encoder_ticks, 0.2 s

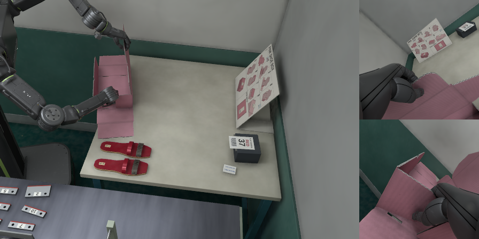R joints 44 37 -59 81 96 -56 -61, 516 -103 842, 1 18 -98, 14 97 18, 0, tips 12 35 104, 19 44 105, 1 47 106, -11 39 102, -23 41 92. L joints 118 4 -115 80 76 -62 84, 608 -62 1131, 14 -1 -99, -99 0 -14, 0, tips 13 -45 101, 17 -55 104, 4 -56 105, -11 -58 102, -24 -59 92. Torso joints 759. Base. Camera 477 -1431 2045, 22 67 -71, 97 -25 6
2554,2470,1380,2965,3145,1410,1351,0,12,35,104,19,44,105,1,47,106,-11,39,102,-23,41,92,3395,2088,736,2964,2915,1345,3009,0,13,-45,101,17,-55,104,4,-56,105,-11,-58,102,-24,-59,92,759,0,0,2048

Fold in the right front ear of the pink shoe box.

2556,2452,1386,2917,3171,1390,1341,0,19,62,90,16,27,96,4,34,99,-11,39,102,-23,41,92,3398,2090,734,2982,2904,1342,3034,0,17,-63,91,17,-47,101,4,-45,101,-11,-54,101,-23,-56,92,759,0,0,2048
